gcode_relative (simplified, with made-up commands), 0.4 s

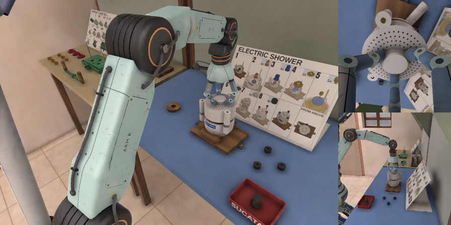R 530 20 178, 1 0 -100, 92 -39 1, 37, tips 0 -25 145, 23 14 146, -24 14 146. Camera -94 -310 658, 58 55 -60, 62 -77 -11

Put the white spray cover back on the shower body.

G91 G1 X-0.8 Y0.3 Z-1.8 A0.4 B-0.6 C0.0 S21.7
